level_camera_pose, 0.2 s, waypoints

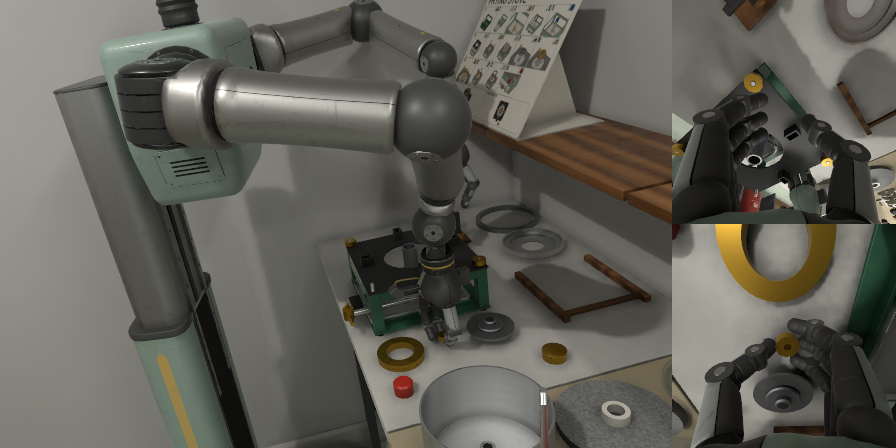R 107 626 870, 0 100 0, -23 0 97, 22, tips 0 -17 143, 23 13 145, 0 23 147, -23 13 145. L 190 466 1148, 1 100 0, 84 0 -55, 37, tips 0 28 145, 23 -26 147, 0 -26 146, -23 -26 146. Base. Camera 1448, -7 38 92, 99 17 0
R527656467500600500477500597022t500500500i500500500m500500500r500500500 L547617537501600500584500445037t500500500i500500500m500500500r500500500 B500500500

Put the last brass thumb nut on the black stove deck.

R526651467500600500456500590007t500507497i500499500m500487497r500499500 Lt500500499
